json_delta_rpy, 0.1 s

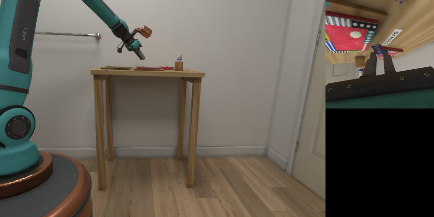R 859 -185 875, 56 -42 -71, 61 79 1, 17. Camera -444 -681 869, 94 25 -23, 26 -96 3

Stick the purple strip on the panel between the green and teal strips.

{"arm": {"position": {"x": 2.6, "y": -15.0, "z": -4.1}, "rotation": {"roll": 0.0, "pitch": -0.1, "yaw": -5.6}, "grip": 0.13}}
